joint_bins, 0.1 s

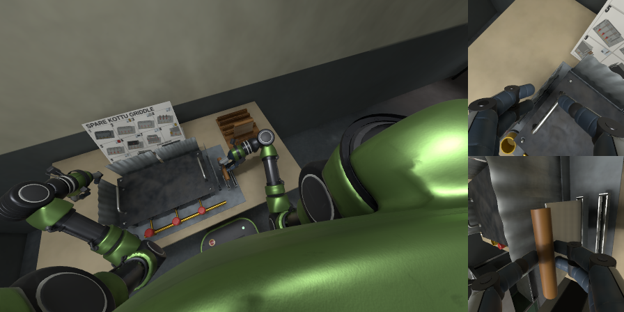R joints 14 -8 117 83 -106 107, 393 -101 166, 0 63 -78, -1 -78 -63, 16, tips 0 -17 144, 12 16 146, -12 17 146. L joints 33 7 131 37 -108 104, 481 414 257, 32 30 -90, 57 -82 -7, 30, tips 0 24 145, 12 -23 147, -12 -23 147. Torso joints 657. Base. Camera 93 -25 845, 44 -19 -88, -39 -92 0

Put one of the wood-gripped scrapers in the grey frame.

128 128 127 128 128 126 2 128 128 128 128 128 128 128 128 128 128 128 128 128 128 128 61 128 128 128 128 128 128 128 128 128 128 128 128 128
